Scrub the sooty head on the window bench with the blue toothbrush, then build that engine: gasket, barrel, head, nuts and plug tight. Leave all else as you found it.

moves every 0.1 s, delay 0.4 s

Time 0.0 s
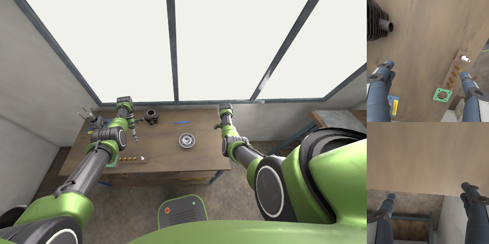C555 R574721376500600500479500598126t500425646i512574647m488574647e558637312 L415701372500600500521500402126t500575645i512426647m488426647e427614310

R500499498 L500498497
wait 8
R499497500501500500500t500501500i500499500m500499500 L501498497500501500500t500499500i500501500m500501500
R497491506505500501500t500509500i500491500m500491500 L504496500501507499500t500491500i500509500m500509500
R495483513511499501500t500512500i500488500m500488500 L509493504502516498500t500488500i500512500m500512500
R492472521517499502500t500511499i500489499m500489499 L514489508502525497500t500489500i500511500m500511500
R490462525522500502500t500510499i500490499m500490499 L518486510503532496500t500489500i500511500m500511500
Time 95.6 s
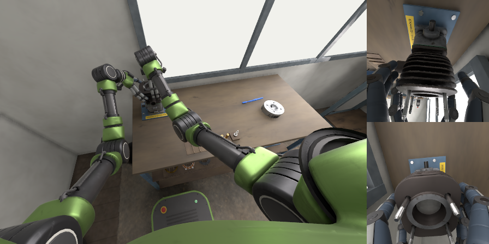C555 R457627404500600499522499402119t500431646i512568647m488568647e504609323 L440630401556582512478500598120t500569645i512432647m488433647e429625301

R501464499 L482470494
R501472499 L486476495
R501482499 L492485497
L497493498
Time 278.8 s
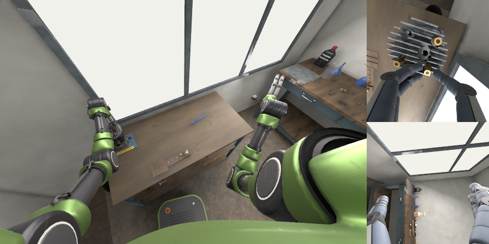C555 R622622391547500588500400500126t500413639i512586640m488585640e562653279 L373686383501600496438504578021t500520646i512481647m488481647e417631292

L500480499
hold
L500497498
hold
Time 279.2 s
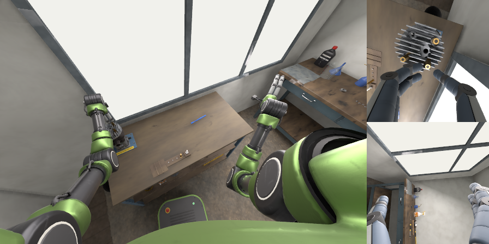C555 R622622391547500588500400500126t500413639i512586640m488585640e562653279 L373676383501600496438504578021t500520646i512481647m488481647e417630293

hold
B500499500
B501493495
B503482487
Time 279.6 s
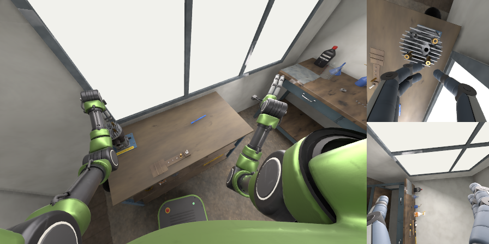C555 R622622391547500588500400500126t500413639i512586640m488585640e562653278 L373673383501600496438504578021t500520646i512481647m488481647e417630293

B506469477
B507458469
B508449463
B509444460
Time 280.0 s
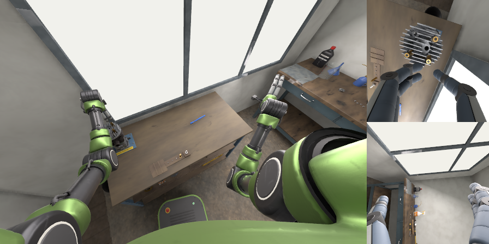C555 R623621392547499588499400500126t500413639i512586640m488585640e564653280 L375673384502600496438505578021t500520646i512481647m488481647e418630293

B509442459
B508445460
B508450463
B507459469
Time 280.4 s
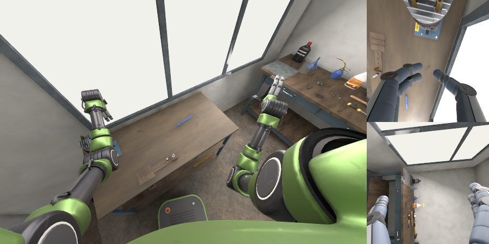C555 R622622391547500588500400500126t500413639i512586640m488585640e558652278 L374672383501600495438504578021t500520646i512481647m488481647e413630290

B505469477
B503481486
hold
hold
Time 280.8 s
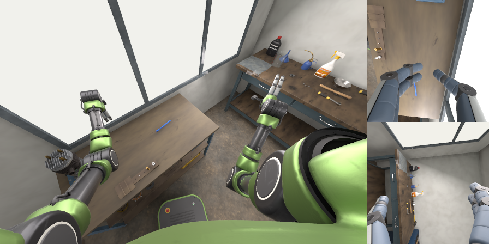C555 R621622391547500589500400500126t500413639i512586640m488585640e560653278 L372672383501600495437504578021t500520646i512481647m488481647e415630292

hold
hold
hold
hold
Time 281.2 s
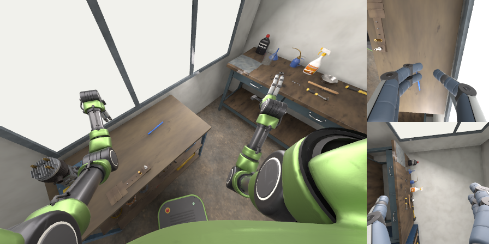C555 R621622391546500589500400500126t500413639i512586640m488585640e560653278 L372672383501600495437504578021t500520646i512481647m488481647e415630292

hold
hold
hold
hold
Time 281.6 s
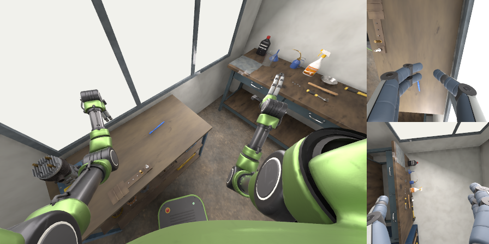C555 R622622391547500588500400500126t500413639i512586640m488585640e563653279 L374673383502600496438504578021t500520646i512481647m488481647e418630293

hold
hold
L506507491499496500500
L513515481498491500500
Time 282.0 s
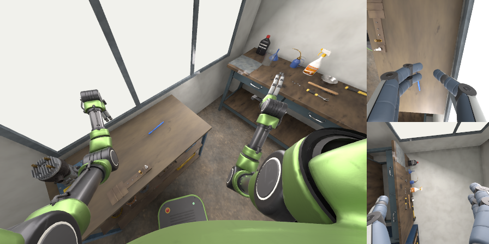C555 R622622391547500588500400500126t500413639i512586640m488585640e562653278 L373672383501600496438504578021t500520646i512481647m488481647e417630293

L520526470497486500500
L524532462497483501500
L526537457497481501500
L527538455497480501500
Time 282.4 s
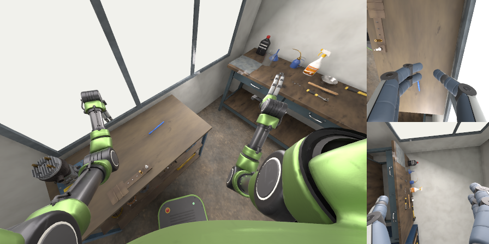C555 R622622391547500588500400500126t500413639i512586640m488585640e562653278 L375675381502600495434505575021t500520646i512481647m488481647e418632291

L527538455497480501500
L528538455497480501500
L528538455498480502500
L529538454499480502500
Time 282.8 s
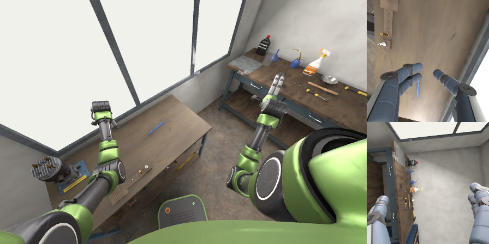C555 R622622391547500588500400500126t500413639i512586640m488585640e562653279 L384687367502600492419507559021t500520646i512481647m488481647e425642280

L529537454500480502500
L529537454500480502500
L528537454501480502500
L529537454501481502500
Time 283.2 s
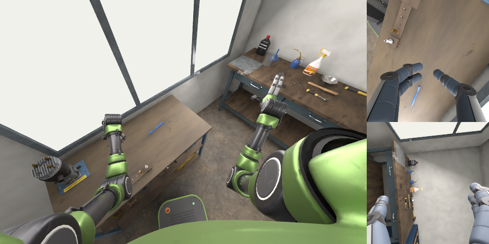C555 R622622391547500588500400500126t500413639i512586640m488585640e562653279 L393701351503599490407506537021t500520646i512481647m488481647e432649267

L529536454502481502500
L530536454502481502500
L530537455503481502500
L529536457504482502500
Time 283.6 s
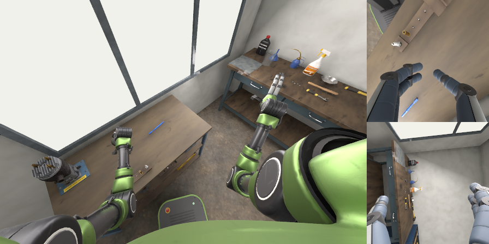C555 R622622392547500588500400500126t500413639i512586640m488585640e562653279 L405716334502600492401503511021t500520646i512481647m488481647e438654253

L526532464504484502500
L522525471504487501500
L514515483
L506507491
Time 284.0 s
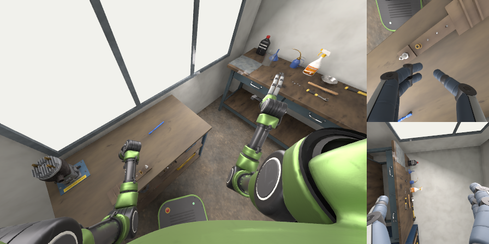C555 R622622392547500588500400500126t500413639i512586640m488585640e562653279 L415729319500600497401500488021t500520646i512481647m488481647e441656239

hold
hold
hold
L499504499
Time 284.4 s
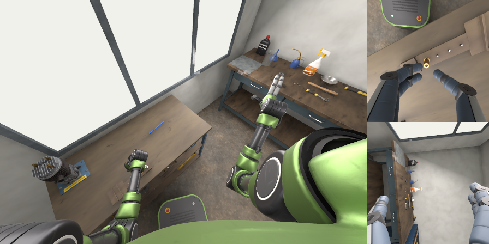C555 R622622392547500588500400500126t500413639i512586640m488585640e562653279 L420734313500600500402500480021t500520646i512481647m488481647e442656233

L499509499501499500500
L499513499
L499515500
L499515500
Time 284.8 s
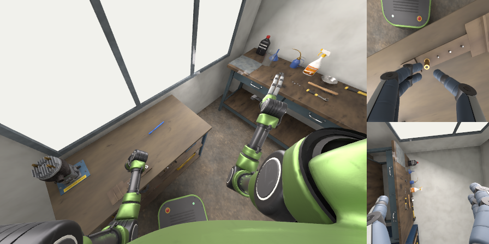C555 R622622392547500588500400500126t500413639i512586640m488585640e562653279 L420734313500600500402500480021t500520646i512481647m488481647e442656233

L500513499
L500510499
L500508499
hold
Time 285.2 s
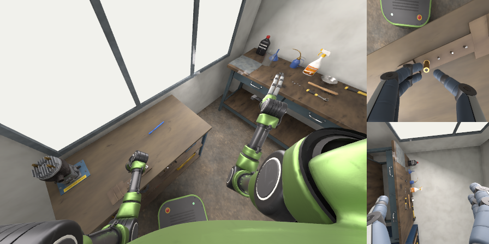C555 R622622392547500588500400500126t500413639i512586640m488585640e562653279 L420739313500600500402500479021t500520646i512481647m488481647e442656235

hold
L499500499
hold
hold
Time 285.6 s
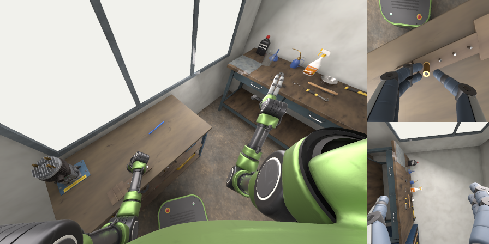C555 R622622392547500588500400500126t500413639i512586640m488585640e562653279 L420743313500600500402500479021t500520646i512481647m488481647e442656236

hold
Lt500495500i500505500m500504500
Lt500494500m500505500
Lt500494500i500506500m500505500
Lt500494500i500506500m500505500
Lt500494500i500506500m500505500
Lt500494500i500506500m500505500
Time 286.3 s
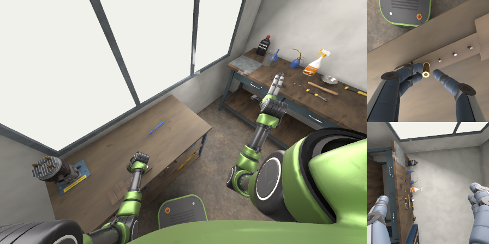C555 R622622392547500588500400500126t500413639i512586640m488585640e562653279 L420743313500600500402500479015t500516646i512484647m488484647e442656236

Lt500499500i500501500m500505500
Lt500500499m500506500
L500500499m500507499
Lt500493498i500505499m500502499
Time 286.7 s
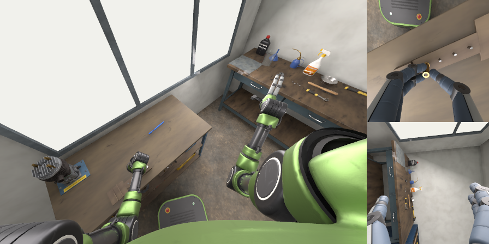C555 R622622392547500588500400500126t500413639i512586640m488585640e562653279 L420743313500600500402500479004t500510646i512490647m488489647e442656236

Lt500491497i500506498m500502498
hold
Lm500504498
Lt500494498m500505498
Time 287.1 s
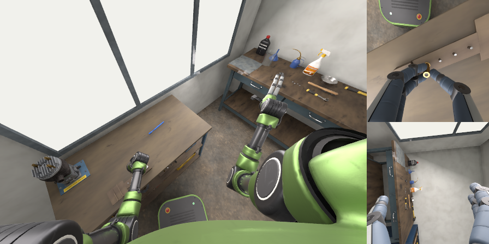C555 R622622392547500588500400500126t500413639i512586640m488585640e562653279 L420743313500600500402500479003t500511646i512490647m488492648e442656236

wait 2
L500497499
L500493499
L500487499
L499483499
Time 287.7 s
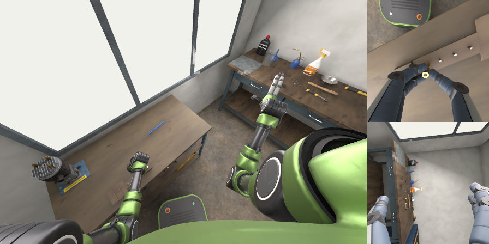C555 R622622392547500588500400500126t500413639i512586640m488585640e562653279 L420743313500600500402500479002t500509646i512491647m488490647e442656236

L499482499
L500483498
L500489498
L500494499
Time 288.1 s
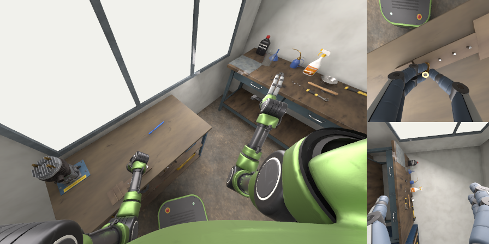C555 R622622392547500588500400500126t500413639i512586640m488585640e562653279 L420740313500600500402500479002t500509646i512491647m488490647e442656235

hold
hold
hold
hold
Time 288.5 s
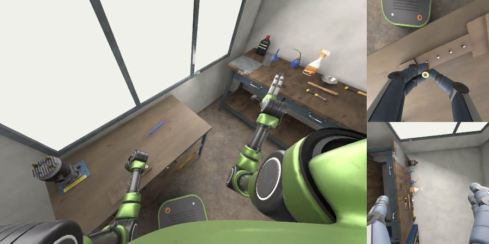C555 R622622392547500588500400500126t500413639i512586640m488585640e562653279 L420735313500600500402500479002t500509646i512491647m488490647e442656233

hold
L494500499501492499500
L488500498501484499500
L481500498502474499500
L477500497502468499500
L474500497503464499500
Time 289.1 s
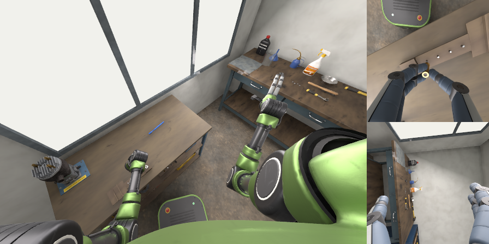C555 R622622392547500588500400500126t500413639i512586640m488585640e562653279 L419735313500600501403500477002t500509646i512491647m488490647e442656234

L473499497503463499500
L473500496503462499500
L472499497503462499500
L472499497503462499500
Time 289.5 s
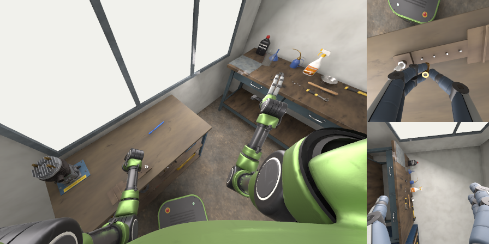C555 R622622392547500588500400500126t500413639i512586640m488585640e562653279 L412735313501600504417503444002t500509646i512491647m488490647e441656238

L472498497504462500500
L472498497504462500500
L472498497504462500500
L472497497504462499500
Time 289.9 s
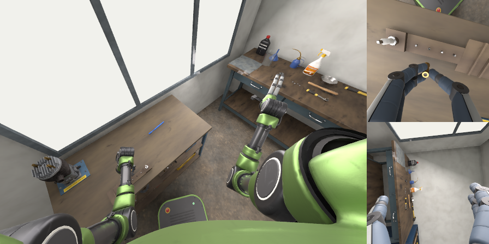C555 R622622392547500588500400500126t500413639i512586640m488585640e562653279 L402735312500600508451507413002t500509646i512491647m488490647e439655244

L472496497505462499500
L472495497505462499500
L471494497505462500500
L471493496505462500500
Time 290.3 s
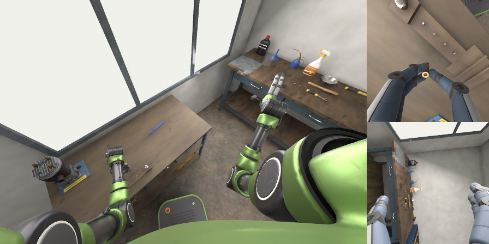C555 R622622392547500588500400500126t500413639i512586640m488585640e562653279 L393734312495599512495512401002t500509646i512491647m488490647e435655248

L472492496505462500500
L472490496505463499500
L472489496505463499500
L471486496504462498500
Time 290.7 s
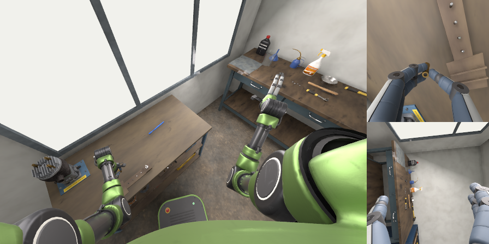C555 R622622392547500588500400500126t500413639i512586640m488585640e562653279 L384733311491599514535517408002t500509646i512491647m488490647e430654250

L471484496504462498500
L472481495504462497500
L472479494503462497500
L471476493502462497500
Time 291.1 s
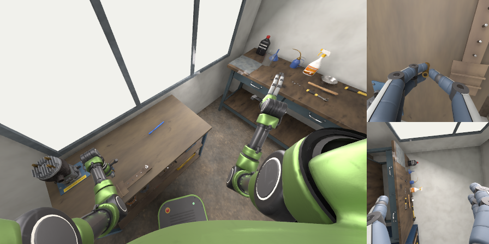C555 R622622392547500588500400500126t500413639i512586640m488585640e562653279 L372729310484598514576521439002t500509646i512491647m488490647e426653251

L471475493502462496500
L471473492502462496500
L470470492502462495500
L469468491501462495500
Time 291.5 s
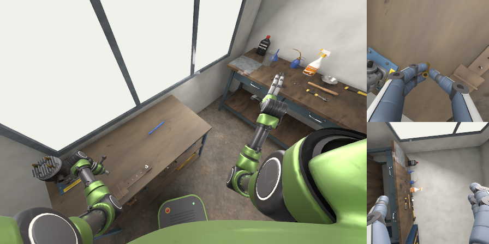C555 R622622392547500588500400500126t500413639i512586640m488585640e562653279 L362722308482598510596520481002t500509646i512491647m488490647e421652251

L469467490501462495500
L469466490501462496500
L469466489501462496500
L468465490500462496500t500493497
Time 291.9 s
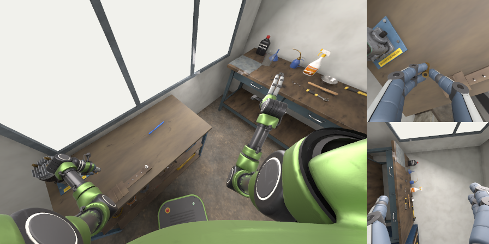C555 R622622392547500588500400500126t500413639i512586640m488585640e562653279 L353713306484599505597515521002t500509646i512491647m488490647e415650251

L468466489500462496500
L468466490500462497500i500506498
L468468490500462497500
L467468491500462498500
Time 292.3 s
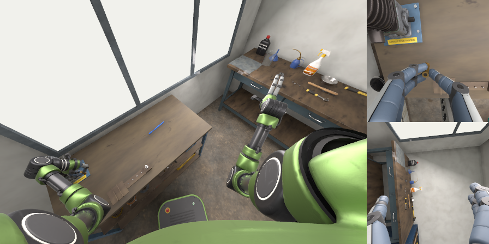C555 R622622392547500588500400500126t500413639i512586640m488585640e562653279 L342702303489599499578509562002t500509646i512491647m488490647e410648251

L467470491500462498500
L466473492500462498500m500506498
L466476493500462498500t500493497i500507497
L464480494500462499500
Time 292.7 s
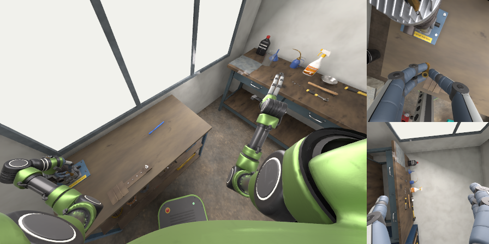C555 R622622392547500588500400500126t500413639i512586640m488585640e562653279 L331690300495600495542507591001t500509646i512490647m488490647e403646251

L463483496500462500500
L462488498501462501500
L461492499501462502500t500492497
L460497501502462502500
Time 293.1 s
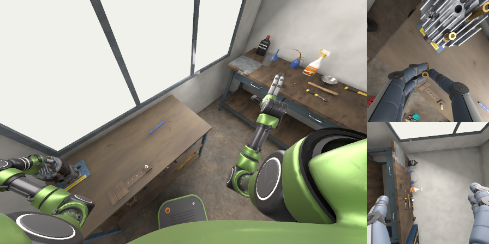C555 R622622392547500588500400500126t500413639i512586640m488585640e563653279 L317680297501600494491507599001t500509646i512491647m488490647e396642252

L461501502503463503500
L466504502503468503500
L473504502503474504500
L484503501502484503500
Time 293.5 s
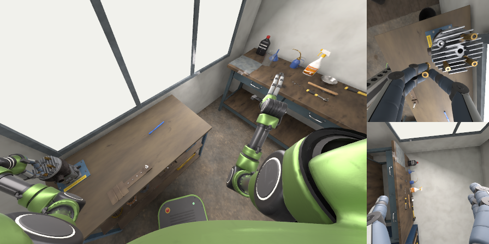C555 R622622392547500588500400500126t500413639i512586640m488585640e563653279 L303677297503600496447505585001t500509646i512491647m488490647e390637254

L494501501
hold
hold
hold
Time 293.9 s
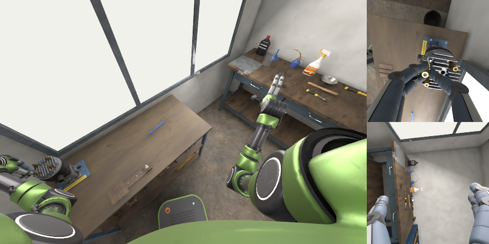C555 R622622392547500588500400500126t500413639i512586640m488585640e563653279 L293679298501600500423501564001t500508646i512491647m488490647e386633256

hold
hold
L502499499
hold
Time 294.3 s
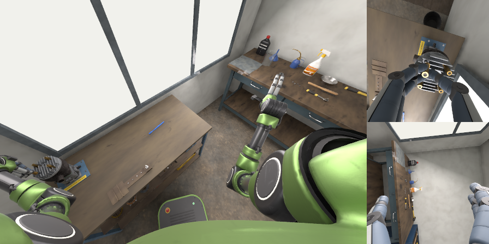C555 R622622392547500588500400500126t500413639i512586640m488585640e563653279 L292679299500600500421500561001t500508646i512491647m488490647e386633256

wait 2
L502501499498500498500
L502504500496499496500
L502507501495499496500
L501510501496500496500
L502512500
L501511499
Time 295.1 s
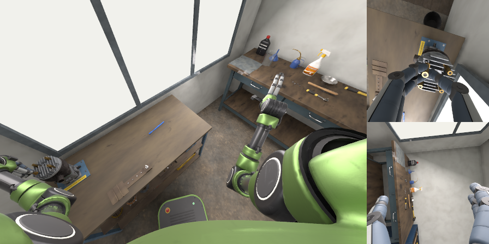C555 R622622392547500588500400500126t500413639i512586640m488585640e563653279 L292680299502600498421503561001t500508646i512491647m488490647e385632257

L501509499
L501507498
hold
hold
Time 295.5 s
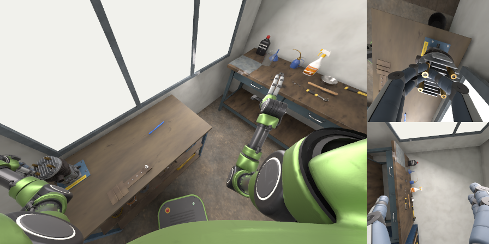C555 R622622392547500588500400500126t500413639i512586640m488585640e563653279 L292684299506600494421508561001t500508646i512491647m488490647e383630258

L501505499
hold
hold
L501500498
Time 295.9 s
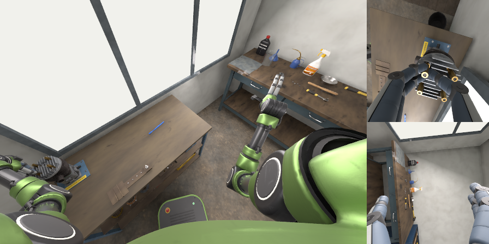C555 R622622392547500588500400500126t500413639i512586640m488585640e562653279 L292685299505600494421508561000t500508645i512491647m488490647e382630258

L501496498
L501490498
L501484499
L501482499
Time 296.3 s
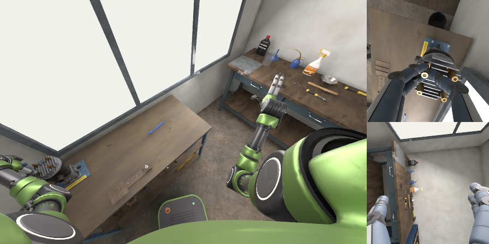C555 R622622392547500588500400500126t500413639i512586640m488585640e562653279 L292685299505600494421508561000t500508645i512491647m488490647e382630258

L502484499
L502490499
hold
Lt500493497m500507497
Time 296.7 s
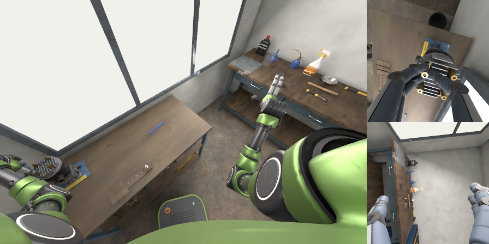C555 R622622392547500588500400500126t500413639i512586640m488585640e563653279 L292682299506600494421508561000t500508646i512491647m488490647e383630258

hold
hold
L501501499
L501503499
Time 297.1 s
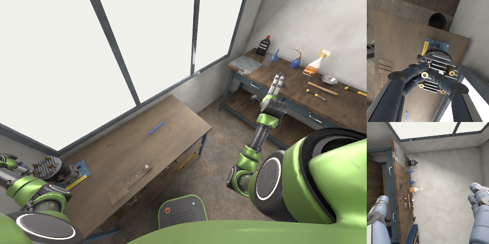C555 R622622392547500588500400500126t500413639i512586640m488585640e563653279 L292679299506600494421508561000t500508646i512491647m488490647e383630258

L500506499
L500508499
L500510499
L501511499
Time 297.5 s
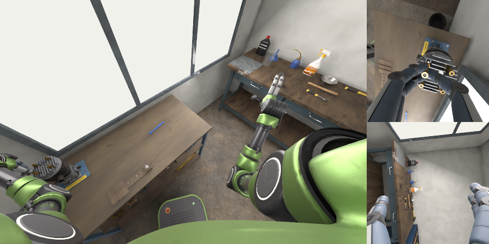C555 R622622392547500588500400500126t500413639i512586640m488585640e563653279 L292679299506600494421508561000t500508646i512491647m488490647e383630258

L501510499
L501509499500500501500
L501507499
L501505499
